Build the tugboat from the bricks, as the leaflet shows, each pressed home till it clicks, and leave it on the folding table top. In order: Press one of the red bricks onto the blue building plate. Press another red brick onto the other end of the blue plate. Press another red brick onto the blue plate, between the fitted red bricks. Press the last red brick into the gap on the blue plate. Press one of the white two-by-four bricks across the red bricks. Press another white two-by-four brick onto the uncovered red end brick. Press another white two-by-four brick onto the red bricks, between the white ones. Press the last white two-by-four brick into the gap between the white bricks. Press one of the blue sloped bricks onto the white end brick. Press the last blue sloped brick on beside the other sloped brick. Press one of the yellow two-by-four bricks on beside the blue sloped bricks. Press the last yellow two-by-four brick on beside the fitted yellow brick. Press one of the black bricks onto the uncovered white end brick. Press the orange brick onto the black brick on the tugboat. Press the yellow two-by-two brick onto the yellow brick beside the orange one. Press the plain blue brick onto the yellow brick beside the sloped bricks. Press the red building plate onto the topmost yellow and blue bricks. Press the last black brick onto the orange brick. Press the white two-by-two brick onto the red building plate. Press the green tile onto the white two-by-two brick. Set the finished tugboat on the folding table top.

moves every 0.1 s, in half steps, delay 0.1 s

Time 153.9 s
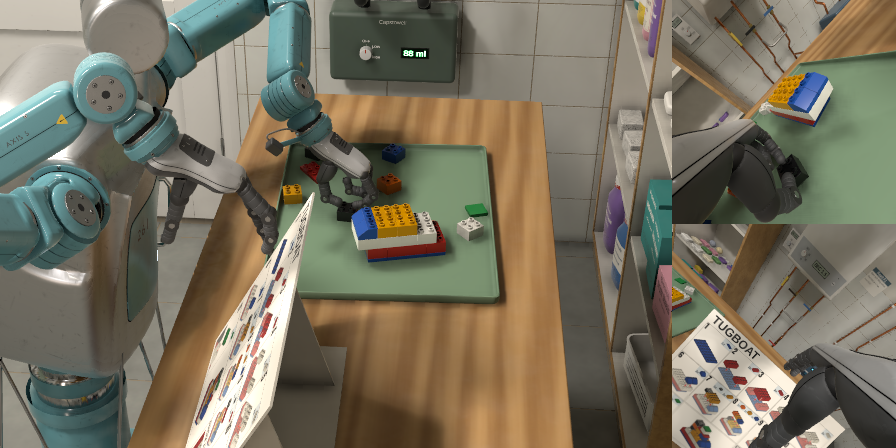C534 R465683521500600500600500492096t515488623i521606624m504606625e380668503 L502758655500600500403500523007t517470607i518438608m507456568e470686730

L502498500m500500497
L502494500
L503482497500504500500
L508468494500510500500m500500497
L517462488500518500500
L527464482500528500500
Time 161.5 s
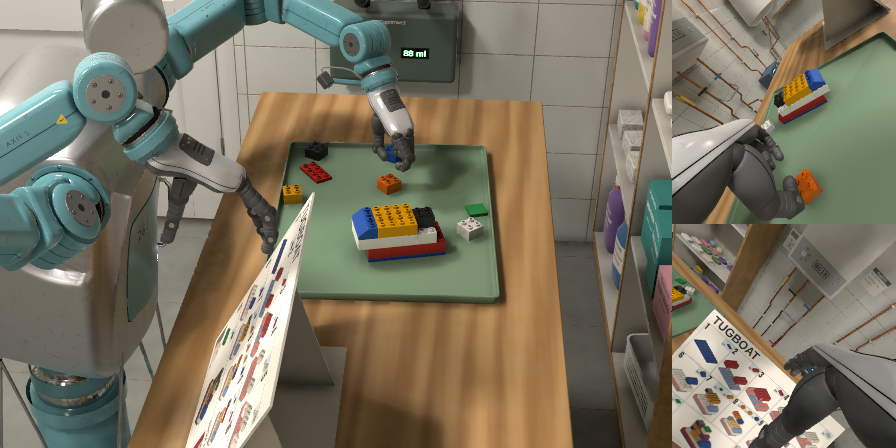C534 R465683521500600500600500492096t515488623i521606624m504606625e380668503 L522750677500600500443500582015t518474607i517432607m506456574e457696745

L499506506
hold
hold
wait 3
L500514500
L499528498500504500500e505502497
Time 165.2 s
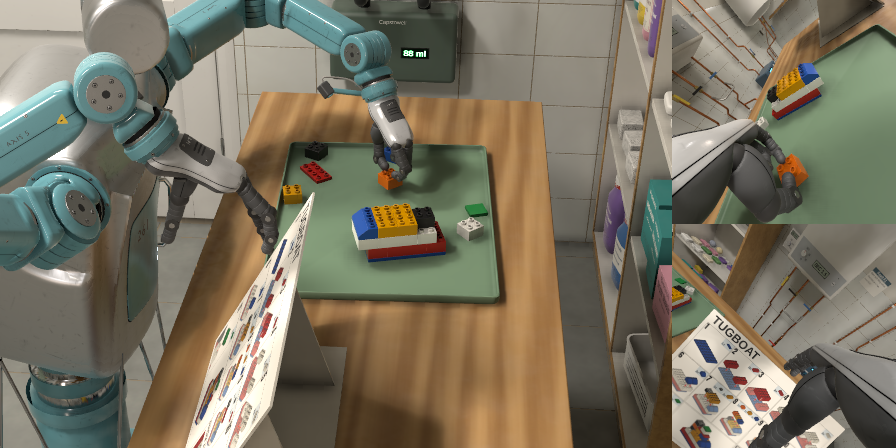C534 R465683521500600500600500492096t515488623i521606624m504606625e380668503 L522752673500600500448500585008t518470606i518438608m506456566e460697744

L522462417500524500500e558476446
L525460411500526500500e560474436
L526458409500526498500t500498499e560482430
L524460409499526498500e557486425
L524466409498526500500t500497499i500504498m500499499e554488418
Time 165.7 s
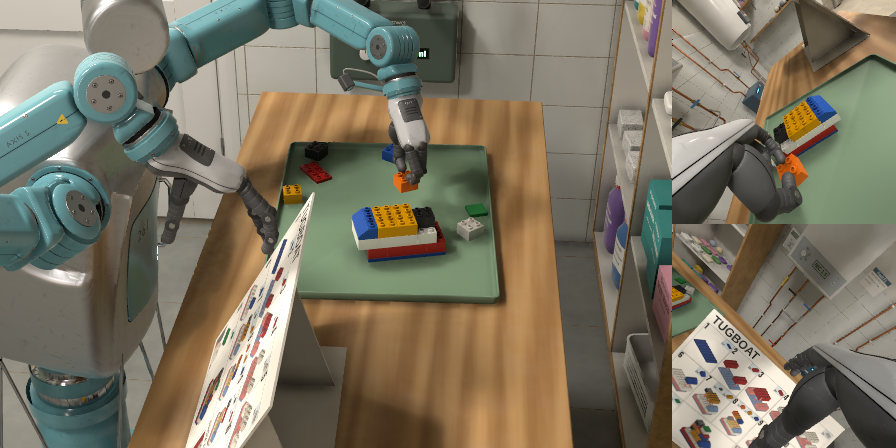C534 R466683521500600500600500492096t515488623i521606624m504606625e380668503 L528742653500600500467500594007t518470607i518438608m506456566e472692730

L524472409500528500500t500497498i500505498e549492413
L521486421500524500500t500496498m500499498
L516500442498516500500i501506498m500500498
L510508467499510498500t500495498i501506497m500500498
Lt500496498
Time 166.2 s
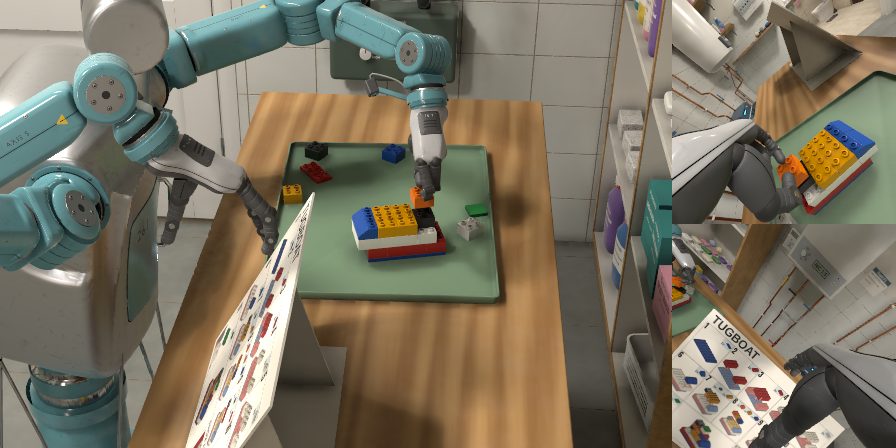C534 R466683520500600500600500492096t515488623i521606624m504606625e380668503 L533738633500600499486501599008t518469607i518438608m506455564e484691710

L500502498t500498499i501504498
Li501503498m500500501
Lm500500502
hold
Lm500501502
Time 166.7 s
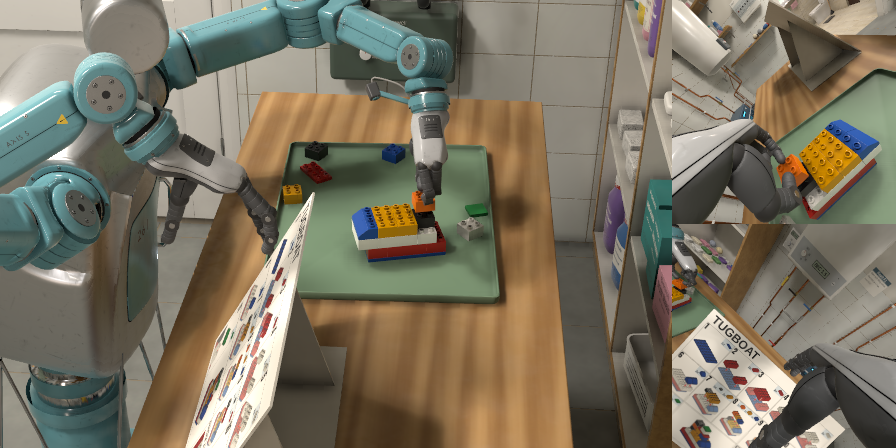C534 R466683521500600500600500492096t515488623i521606624m504606625e380668503 L533739632501600499488501599008t518470607i518438608m506455565e485692709

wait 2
L500506500501498502500
L502512500
L502512500
L500508500
L500510502
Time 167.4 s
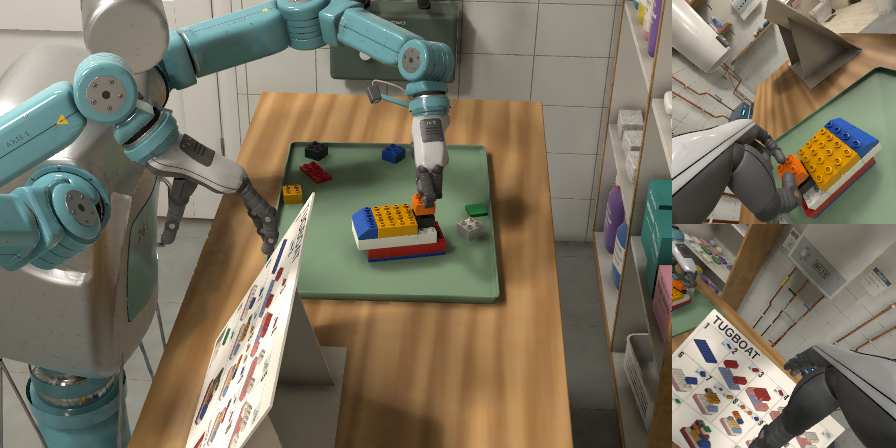C534 R466683521500600500600500492096t515488623i521606624m504606625e380668503 L534741632500600500487500599007t518470607i518438608m506456566e485693709

L500514502
L501520502498500501500
L501526502496500501500i500504499
L501528504496500501500t500497499i500505499m500499499
L501528504t500497499m500499498
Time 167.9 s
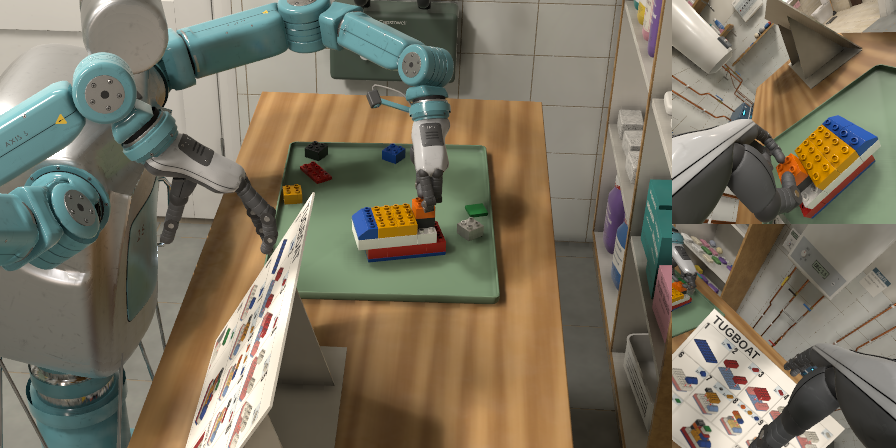C534 R465683521500600500600500492096t515488623i521606624m504606625e380668503 L534742632500600498486502599007t518469606i518437607m506456566e485695710

L501528502503500503500t500496499i501507498
L501526502508500502500m500500498
L502520500508500502500
L500512500504500501500
L500504500
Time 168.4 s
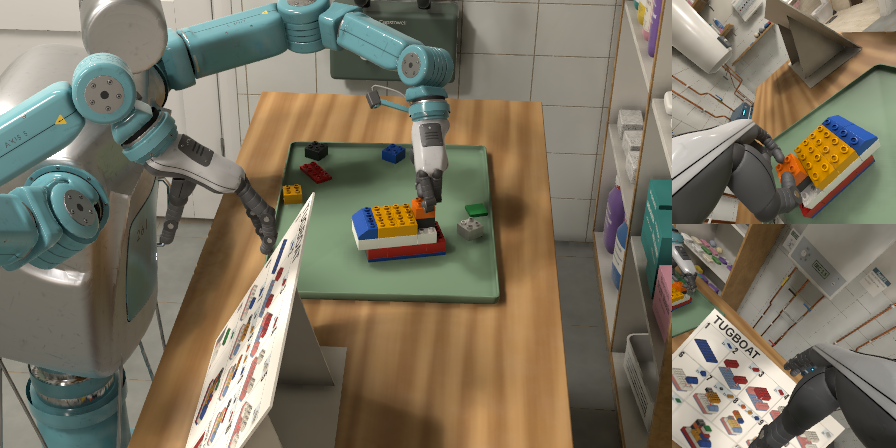C534 R465683521500600500600500492096t515488623i521606624m504606625e380668503 L533743632499600499486501599008t518469606i518437607m506456564e485695709

L500500500500500498500
L500498500
Le498492501
Lt501497498i501505498m500499499
Lt500498499i500503499m500500501
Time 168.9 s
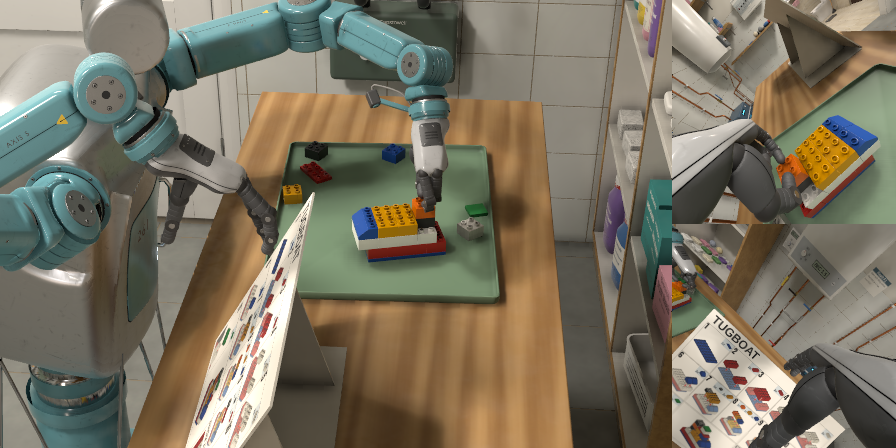C534 R466683521500600500600500492096t515488623i521606624m504606625e380668503 L533742632500600499486501599008t518470607i518438608m506456563e485693709

Lt500499499
Li500501500m500500501
Lt500501500i500499500
Lt500502500i500498500m500500499
Lt500503501i500497500
Lt499504500i499495500m500501501
Lm500501505
Lt500502499m500500506
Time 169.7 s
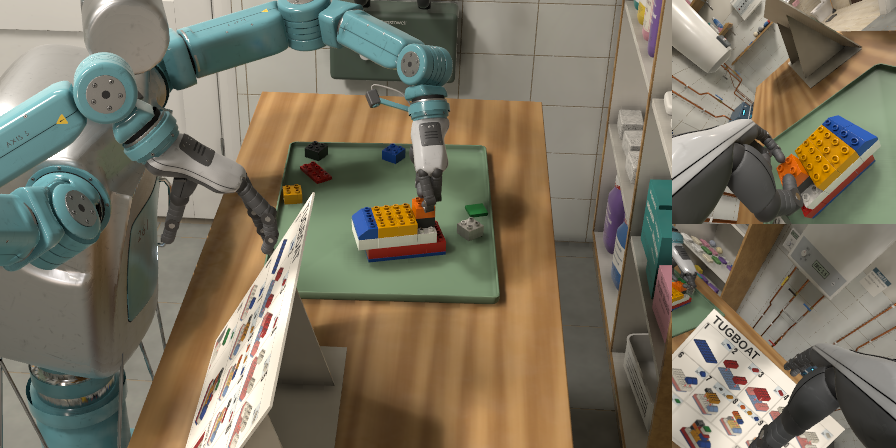C534 R466683521500600500600500492096t515488623i521606624m504606625e380668503 L533742632500600499486501599012t517472607i518435608m506456563e485693709

L498498501m500500506
L488482507m500500506
L475468517
L448480535m500500503
L423504554e456492582
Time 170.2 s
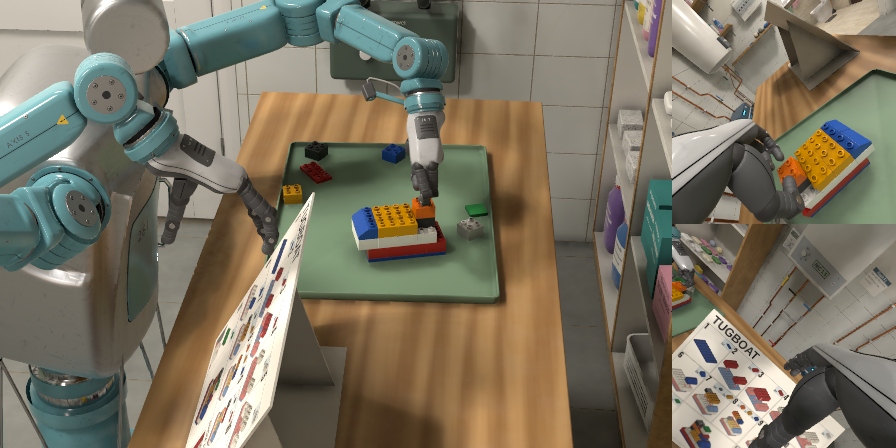C534 R466683521500600500600500492096t515488623i521606624m504606625e380668503 L531739634500600499486501599015t517474606i517432608m506456573e483692712

L409518563500502502500m500500501e446498590
L407520562e443506583
L408520560e438508578
L409522561
L409520563
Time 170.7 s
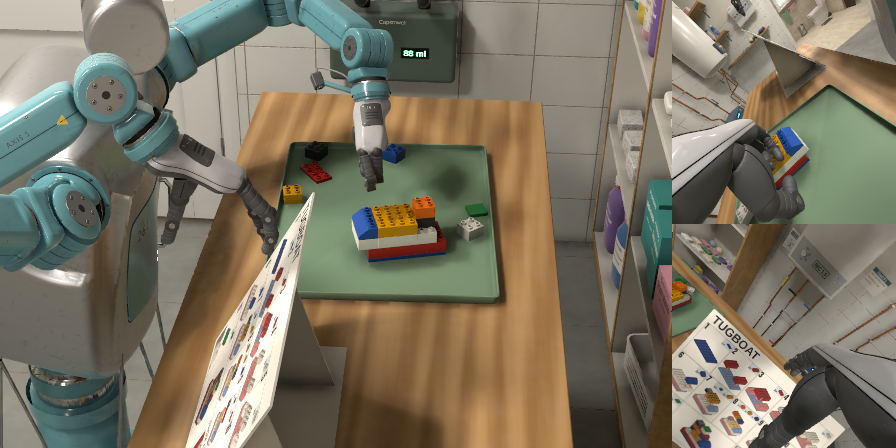C534 R466683521500600500600500492096t515488623i521606624m504606625e380668503 L506742651501600499487501599015t517474606i517432608m506456574e465692738

L409522563
L409522561501502502500
L414522558
L434524546
L458526529
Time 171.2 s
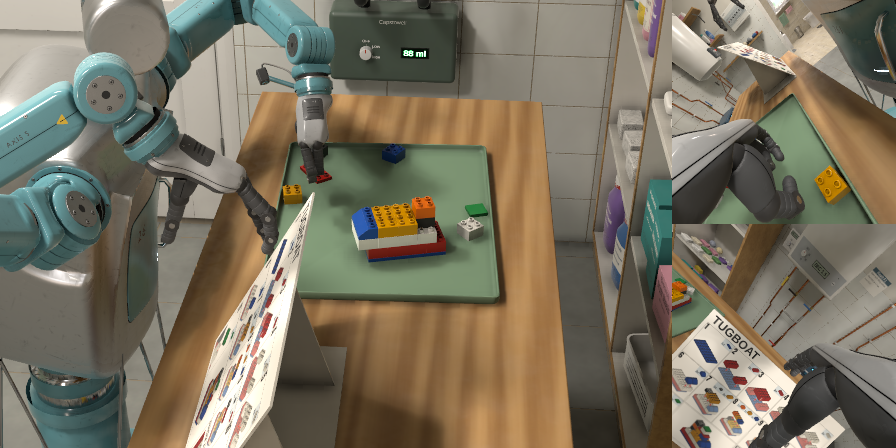C534 R466683521500600500600500492096t515488623i521606624m504606625e380668503 L484747665500600499488501599015t517474606i517432608m506456574e447699751

L480518514
L493506504502500500500
hold
hold
hold
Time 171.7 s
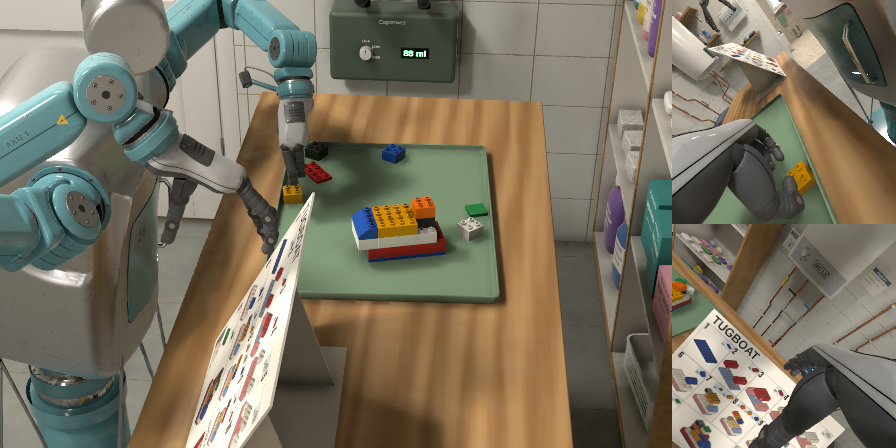C534 R466683521500600500600500492096t515488623i521606624m504606625e380668503 L478751669500600500488500599015t517474606i517432608m506456574e441702754

hold
hold
L502516499
L502530499
L500530498
L500524498
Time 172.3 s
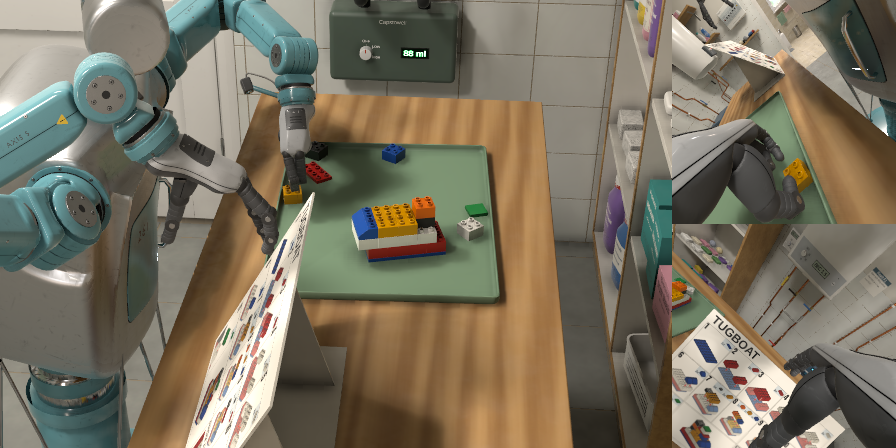C534 R466683521500600500600500492096t515488623i521606624m504606625e380668503 L479755669500600500488500599015t517474606i517432608m506456574e441703754

L500516500
L500510500e500496500
Le500494500
L500502500
hold
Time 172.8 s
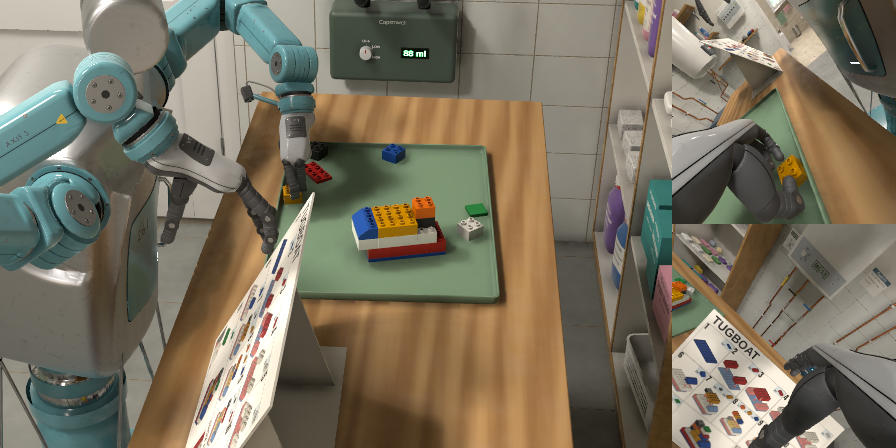C534 R465683521500600500600500492096t515488623i521606624m504606625e380668503 L478758669500600500488500599015t517474606i517432608m506456574e442703754

hold
hold
Lt500497500i500503500
Lt501495500i501505500
Lt500495500i501505500
Li501505500
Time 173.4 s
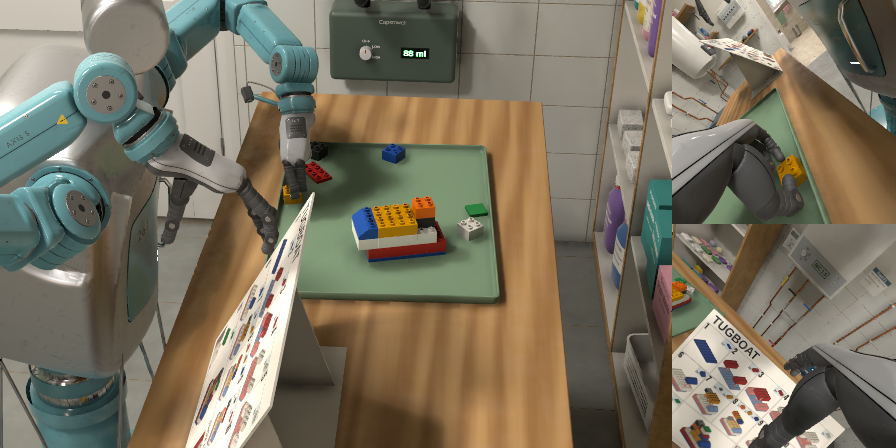C534 R466683521500600500600500492096t515488623i521606624m504606625e380668503 L479758669500600500488500599011t518472606i517435608m506456574e442703754

Lt500500499i500502498
Lt500498498i501504497m500500498
Lt500494497i501507496m500500497
Li501506498m500500497
Lm500500497
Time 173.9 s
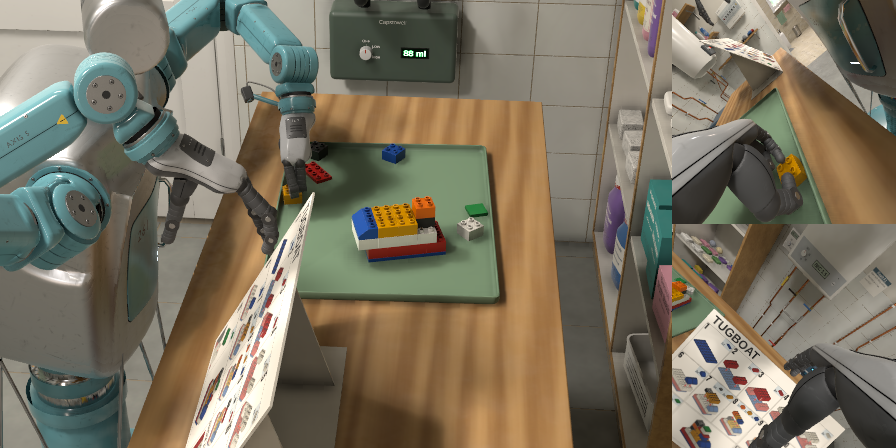C534 R466683521500600500600500492096t515488623i521606624m504606625e380668503 L479758669500600500488500599008t517470606i518438606m506456572e442703754

Lm500500497
Lm500500497
Lm500500497
hold
Lm500500497
hold
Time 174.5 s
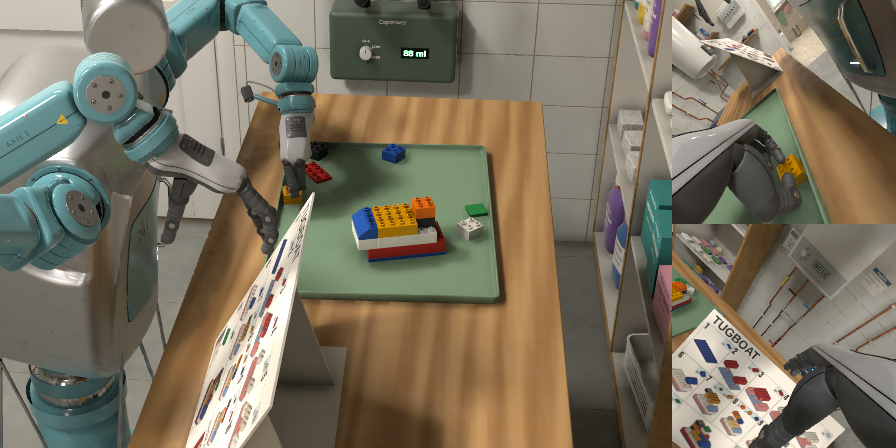C534 R466683521500600500600500492096t515488623i521606624m504606625e380668503 L479758669500600500488500599007t517470607i518438607m506456567e442703754

L506500499m500500497
L510498500
L508494502
L504488501m500499499
L510474492
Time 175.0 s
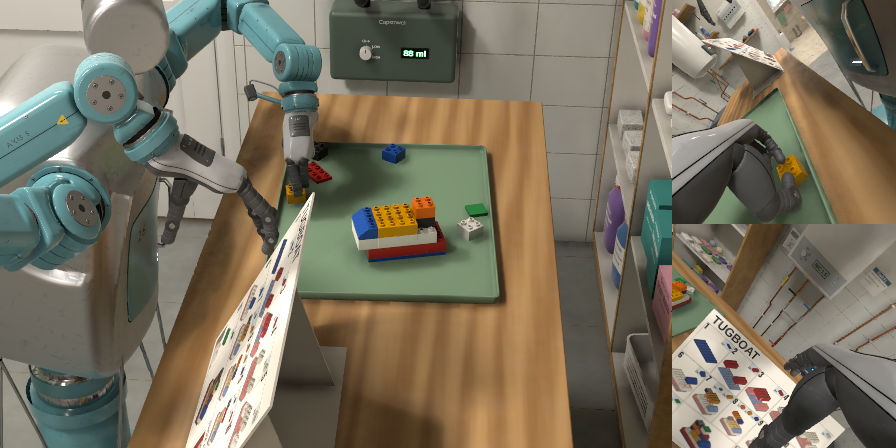C534 R466683521500600500600500492096t515488623i521606624m504606625e380668503 L480757669500600500488500599007t517470607i518438607m506456564e442703754

L521464482
L544460463
L562462447
L573464437e580460447
L575466436
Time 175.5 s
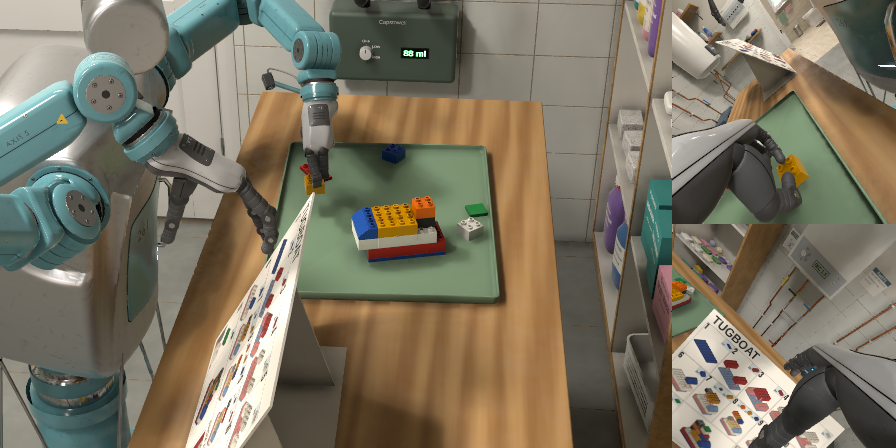C534 R466683521500600500600500492096t515488623i521606624m504606625e380668503 L493747659499600500488500599008t517470607i518438607m506455563e457695745

L575466436
L573466437
L573466437499498498500
L574466438e552482430
L574466438e549482423
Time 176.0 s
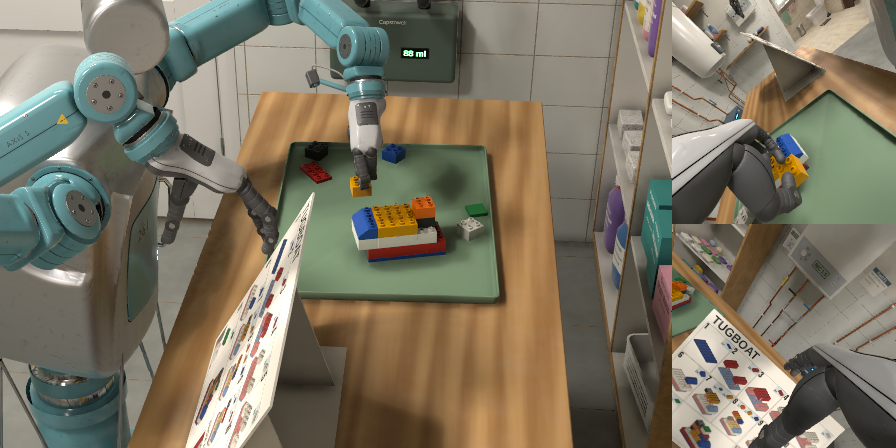C534 R466683521500600500600500492096t515488623i521606624m504606625e380668503 L512738642500600500487500599008t517470607i518438607m506455563e475689727

L570470441e542488426
L554484453e531492440
L537496468
L518500486
L507502496
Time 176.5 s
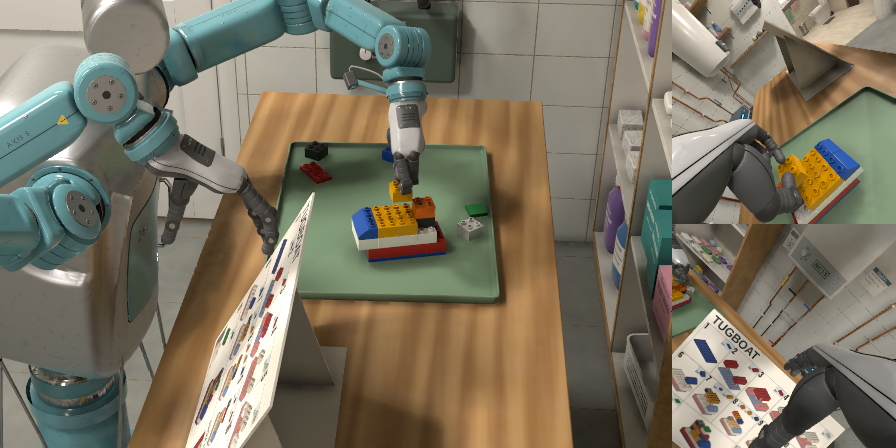C534 R466683521500600500600500492096t515488623i521606624m504606625e380668503 L525734631500600500487500599008t517470607i518438607m506455563e482688712

hold
L500500500
hold
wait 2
L500512500498498500500
L498524501
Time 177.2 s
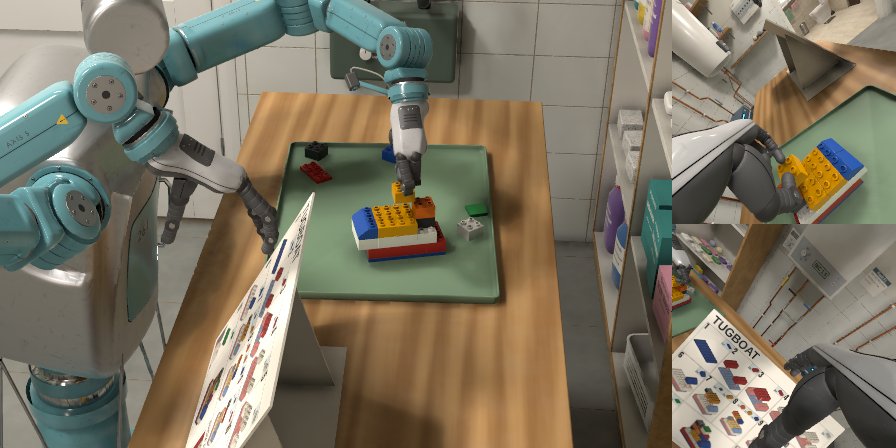C534 R466683521500600500600500492096t515488623i521606624m504606625e380668503 L525734631501600500487501599008t517470607i518438607m506455563e482688712

L500526502498498501500
L502520500
L502516500
L502512500
L502508500
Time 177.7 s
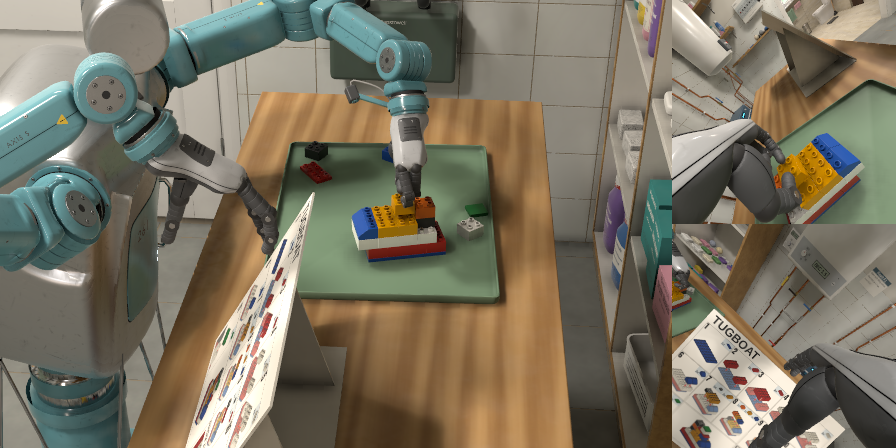C534 R466683521500600500600500492096t515488623i521606624m504606625e380668503 L525740631500600498485502599008t517470607i518438607m506455563e483691714

L502508500
L502510500
L502514500
L500518502
L501526502500500502500
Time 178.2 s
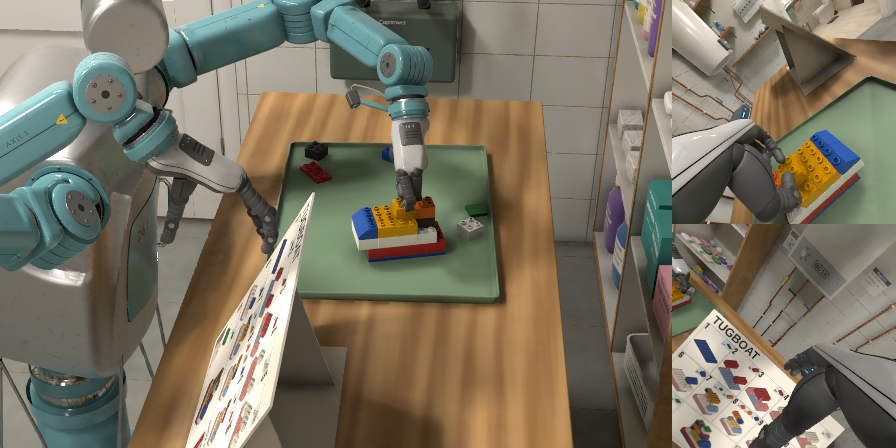C534 R465683521500600500600500492096t515488623i521606624m504606625e380668503 L526742631500600498485502599008t518469606i518437607m506455563e483692714

L501526502498500501500
L501526502498500501500
L501526502503500503500
L502524500510500502500
L502516500
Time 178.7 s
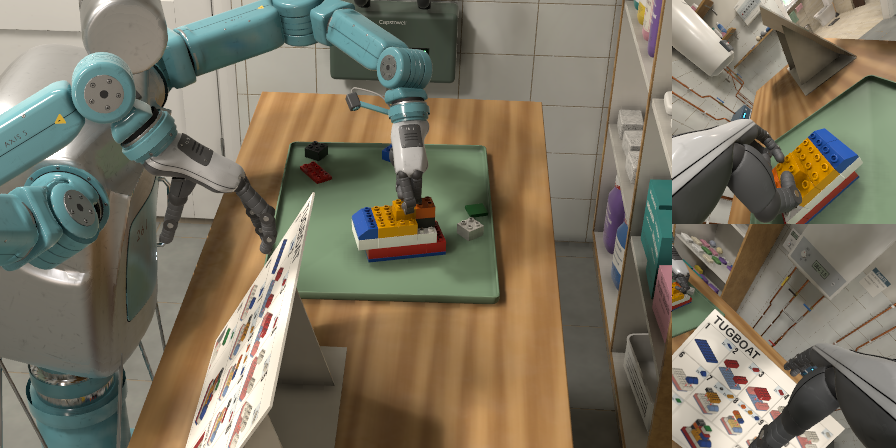C534 R465683521500600500600500492096t515488623i521606624m504606625e380668503 L526743631500600497485503599008t518469605i518437606m506455563e483694714

L500510500
L500502500500500500500e498490500
L499498498e498490500
L499498498
hold
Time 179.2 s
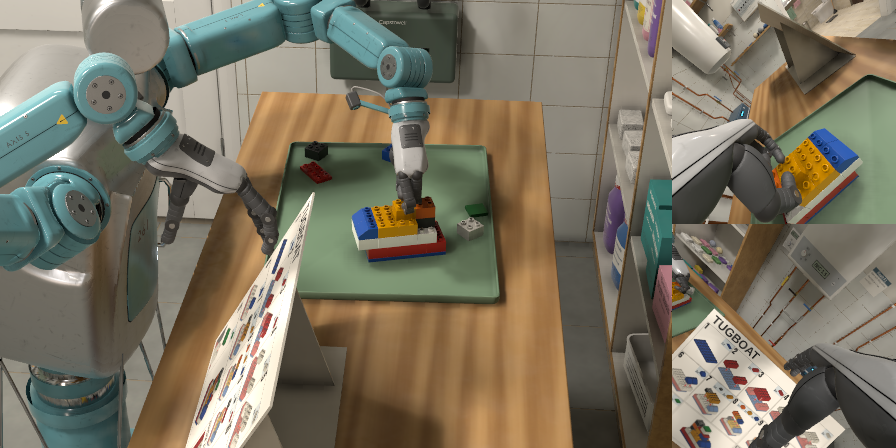C534 R466683521500600500600500492096t515488623i521606624m504606625e380668503 L526742631500600499485501599008t517469606i518437607m506455563e483691713

L500498500
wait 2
Lt501497499i501504498
Lt500499499i500501499
Lt500501500i500499500
Lt500502500i500498500
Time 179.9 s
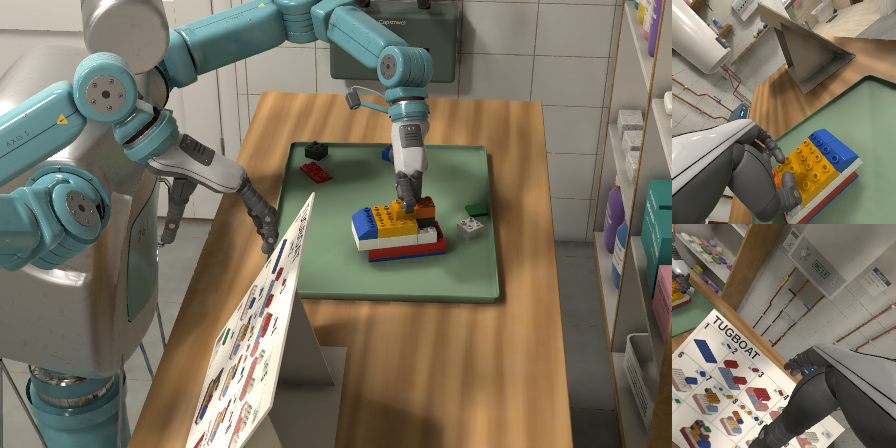C534 R466683521500600500600500492096t515488623i521606624m504606625e380668503 L526742631500600499485501599008t518469606i518437608m506455563e483691713

Lt500503500i500498500
Lt499504500i499496500m500501502
Lm500501506
hold
L500498502t500501500m500500506
L499482512500504500500m500500506
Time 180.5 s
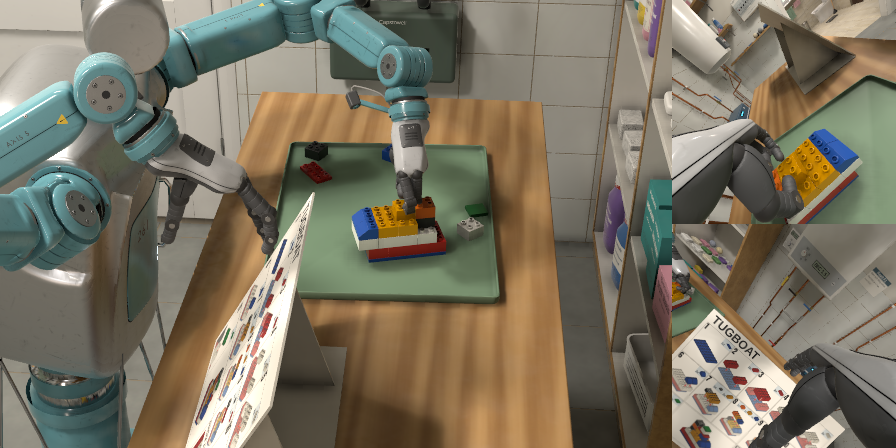C534 R466683521500600500600500492096t515488623i521606624m504606625e380668503 L526742631500600499485501599014t517474606i517433608m506457568e483691713

L499468529500510500500
L500478562500518500500
L498498588500526500500
L498514604500532500500m500500501e478524548
L497518606500534500500e478518542
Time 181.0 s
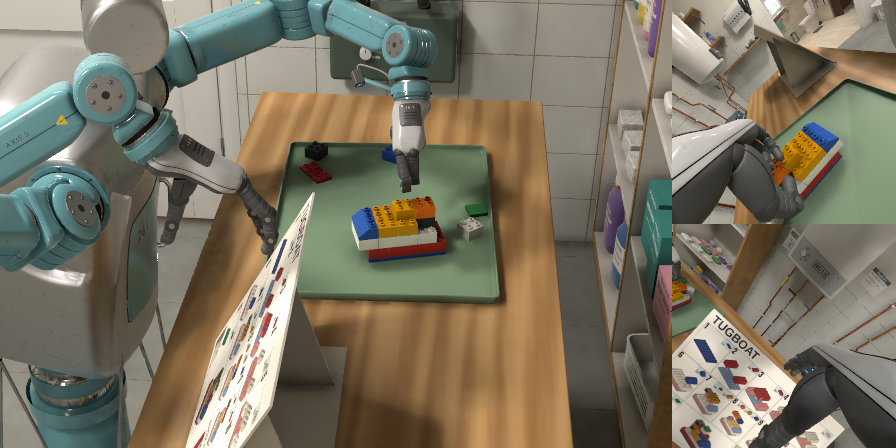C534 R466683521500600500600500492096t515488623i521606624m504606625e380668503 L525738646500600499501501600014t517474606i517433608m506457574e479694723

L498518604502532500500
L498518604502532500500
L498520604502532500500
L500520605502532500500
L498520604502534500500e491508512
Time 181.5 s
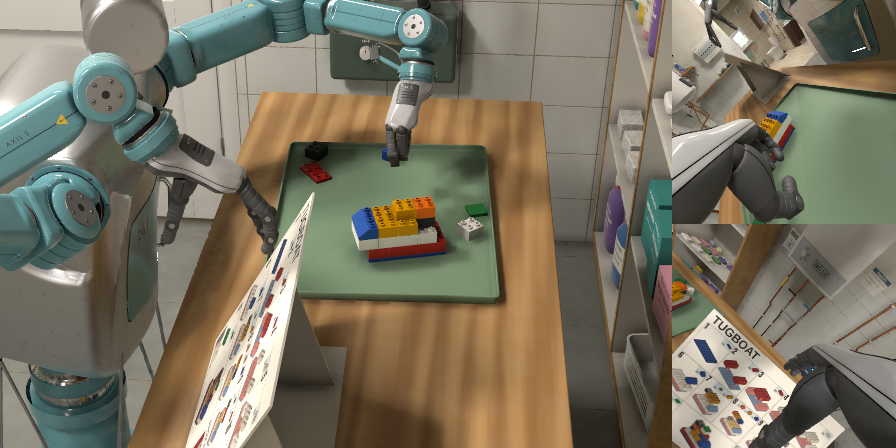C534 R466683521500600500600500492096t515488623i521606624m504606625e380668503 L525743671500600499528501596014t517474606i517433608m506457574e474699730

L498518602502534500500e494504507
L498518602502532500500e495506505
L499520598502530500500e500506500
L501524574502524500500
L500526545502516500500
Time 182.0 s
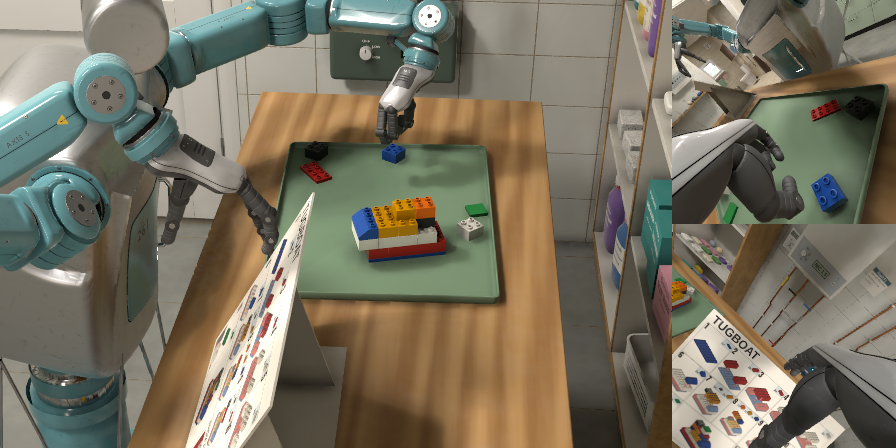C534 R466683521500600500600500492096t515488623i521606624m504606625e380668503 L524748699500600499554501584014t517474606i517433608m506457574e473701732

L501518521
L500506508
hold
hold
hold
hold
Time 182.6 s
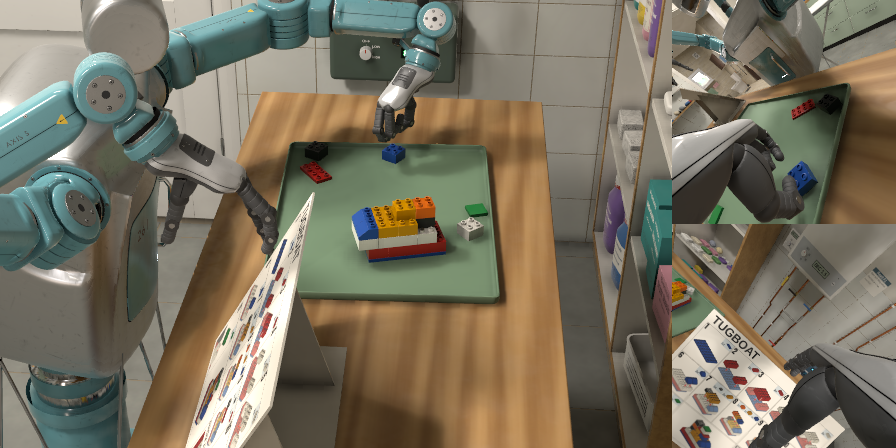C534 R466683521500600500600500492096t515488623i521606624m504606625e380668503 L524751705500600500560501580014t517474606i517433608m506457574e473703732

hold
L500514500
L500528500
L500530500500498500500
L500524500
L500516500
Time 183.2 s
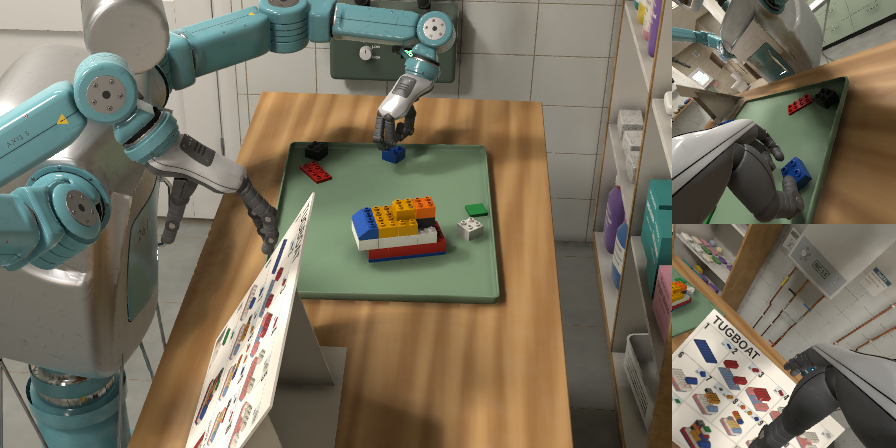C534 R466683521500600500600500492096t515488623i521606624m504606625e380668503 L524756705500600500559501580014t517474606i517433608m506457574e473705732

L500510500
L500506500
hold
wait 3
Lt501495500i501505500
hold
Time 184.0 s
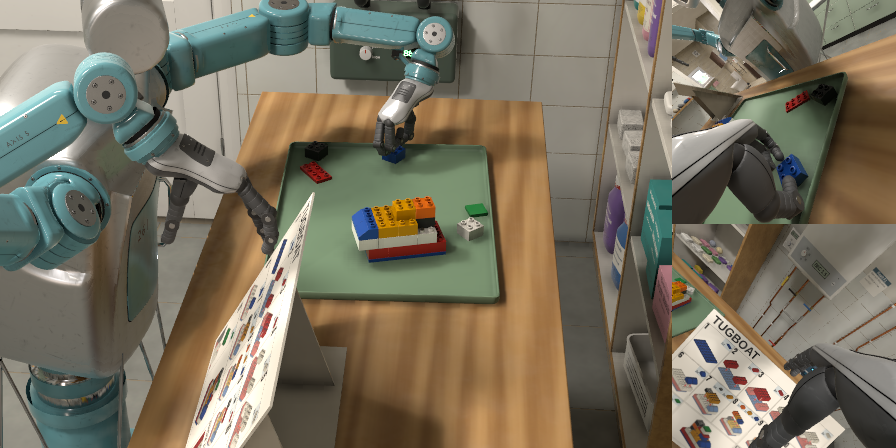C534 R466683521500600500600500492096t515488623i521606624m504606625e380668503 L524758705500600500559500580014t517474606i517433608m506457574e473706732

hold
Li500505500
Li500505500
Lt500502500i500501500
Lt500500499i501502498m500500499
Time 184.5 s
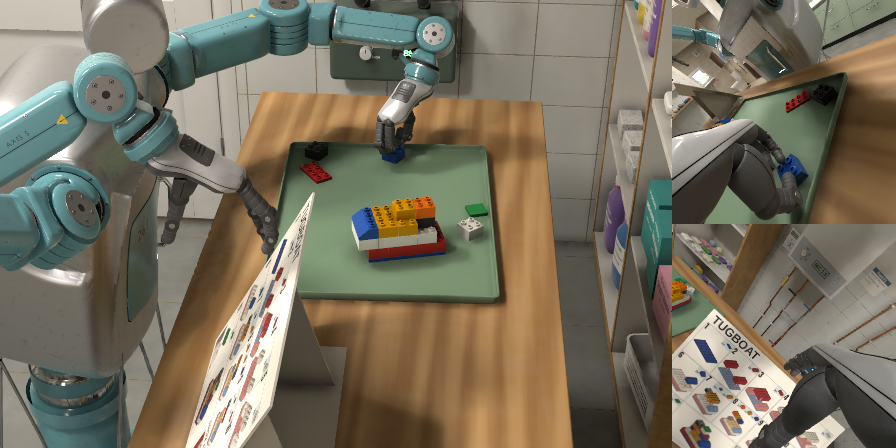C534 R465683520500600500600500492096t515488623i521606624m504606625e380668503 L524758705500600500559500580008t518470607i518438608m506457574e473706732

Lt500497498i501503497m500500497
Lt500496498i501504497
Li500504499m500500497
Lt500499499i500504499m500500497
Lm500500497
